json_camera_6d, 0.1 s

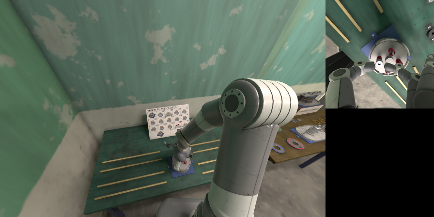R 117 366 767, 0 78 63, 46 -56 69, 21, tips 0 -23 158, 30 123 158, 0 21 160, -30 125 157. Base. Camera 864, 0 -78 -63
{"arm": {"position": [0.117, 0.366, 0.767], "rotation": [-0.890, -0.282, 0.358, 0.456, -0.559, 0.693], "gripper": 0.021, "thumb": [0.000, -0.023, 0.158], "index": [0.030, 0.123, 0.158], "middle": [0.000, 0.021, 0.160], "ring": [-0.030, 0.125, 0.157]}, "base": [0.000, 0.000, 0.000]}

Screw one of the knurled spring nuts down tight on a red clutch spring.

{"arm": {"position": [0.116, 0.366, 0.767], "rotation": [-1.000, -0.015, 0.012, 0.019, -0.626, 0.780], "gripper": 0.022, "thumb": [0.000, -0.023, 0.158], "index": [0.030, 0.125, 0.157], "middle": [0.000, 0.022, 0.160], "ring": [-0.030, 0.125, 0.157]}, "base": [0.000, 0.000, 0.000]}
